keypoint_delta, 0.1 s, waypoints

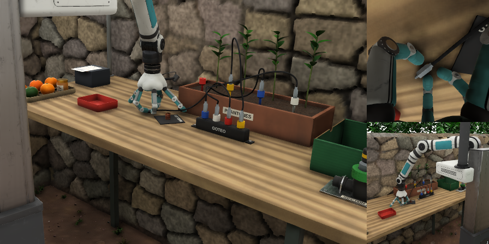R -97 470 1473, 1 100 2, -41 2 -91, 31, tips 0 -23 132, 112 -36 130, 14 19 133, -14 19 132, -113 -37 129. Base. Camera 476, 1 33 95, 100 -4 0

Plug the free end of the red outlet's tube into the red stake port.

R501502495503497510499501501t500500500i499500500m500500500r500501500l500500499
